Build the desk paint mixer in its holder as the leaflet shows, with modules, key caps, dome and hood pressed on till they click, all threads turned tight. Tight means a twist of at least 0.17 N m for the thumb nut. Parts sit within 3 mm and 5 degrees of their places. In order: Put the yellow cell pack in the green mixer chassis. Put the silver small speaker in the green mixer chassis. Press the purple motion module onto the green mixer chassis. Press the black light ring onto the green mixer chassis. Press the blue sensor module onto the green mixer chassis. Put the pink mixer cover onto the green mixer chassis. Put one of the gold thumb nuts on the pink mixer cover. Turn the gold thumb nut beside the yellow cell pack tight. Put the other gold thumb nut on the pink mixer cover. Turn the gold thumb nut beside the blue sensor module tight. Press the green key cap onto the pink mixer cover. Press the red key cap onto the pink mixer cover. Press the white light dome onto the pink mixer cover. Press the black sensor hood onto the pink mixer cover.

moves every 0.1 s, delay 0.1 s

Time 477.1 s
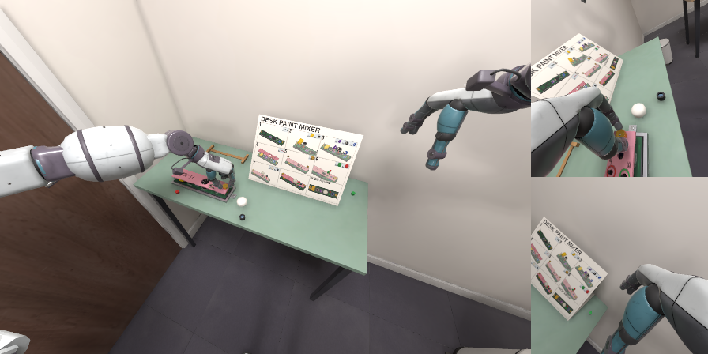C548 R599568342500600500517500599119t521486652i530630654m506630655e664562238 L458644370500600501401500485007t523460653i523422655m509444587e351559296 E509548

Lt496488498i506513497
Lt496487497i505514496
Lt497486498i504514497
Lt498486498i502514497
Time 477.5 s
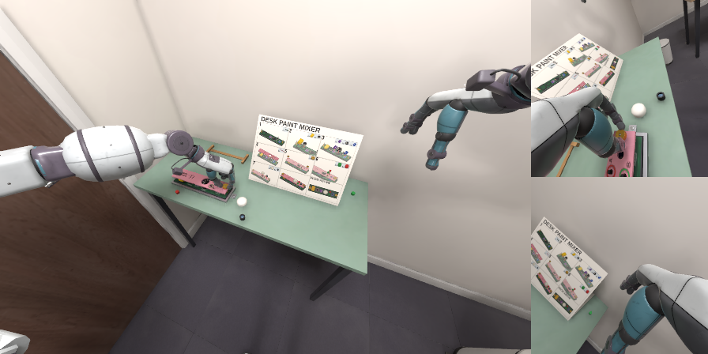C548 R599568342500600500517500599119t521486652i530630654m506630655e664562238 L458643370500600501401500485004t515458654i531425655m509444587e351559296 E509548

Lt501486499i501513497
Lt496497499i503502499
Lt495500499i504499499
Lt496501499i503497499
